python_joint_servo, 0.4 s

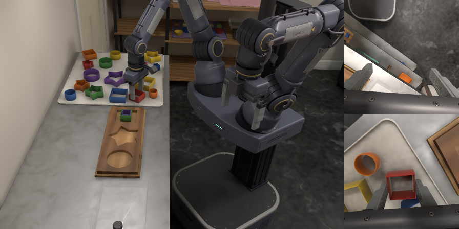R joints -11 22 -18 118 -20 41 73, 386 -245 32, 0 0 -100, 89 46 0, 51. L joints -16 0 -17 88 -20 92 -2, 372 327 291, 0 0 -100, 0 100 0, 110. Torso joints 437. Base. Camera 953 841 833, -46 -66 -60, -84 54 4
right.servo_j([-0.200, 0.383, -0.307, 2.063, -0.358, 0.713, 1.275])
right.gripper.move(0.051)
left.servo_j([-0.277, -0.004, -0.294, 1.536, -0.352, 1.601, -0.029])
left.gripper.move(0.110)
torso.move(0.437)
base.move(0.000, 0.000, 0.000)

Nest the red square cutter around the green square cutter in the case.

right.servo_j([-0.214, 0.349, -0.305, 2.055, -0.356, 0.758, 1.276])
right.gripper.move(0.044)
base.move(0.000, 0.000, 0.001)
